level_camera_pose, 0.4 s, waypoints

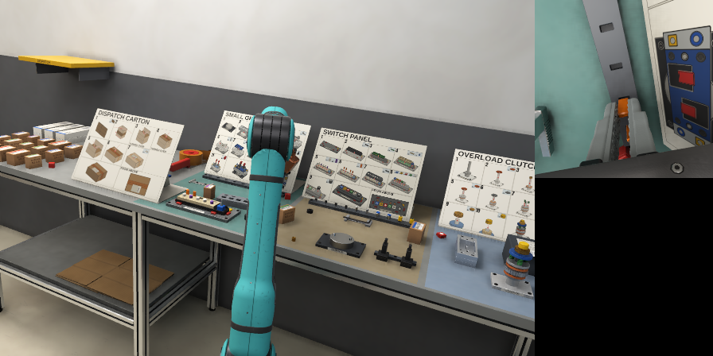R 61 553 1606, 0 100 0, 41 0 91, 11. Base. Camera 601, 3 32 95, 100 -9 0
R515638651500600500541500591011 B500500500

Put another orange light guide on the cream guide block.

R511619648500600500523500597000
